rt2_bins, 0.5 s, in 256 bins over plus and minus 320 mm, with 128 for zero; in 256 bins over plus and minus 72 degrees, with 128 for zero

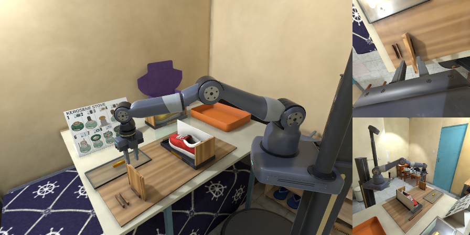R 685 253 976, 0 0 -100, -55 -84 0, 30. Base. Camera 286 850 1480, 27 -87 -41, -96 -28 -4

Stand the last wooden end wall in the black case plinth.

0 127 129 113 128 128 128 185 128 128 128
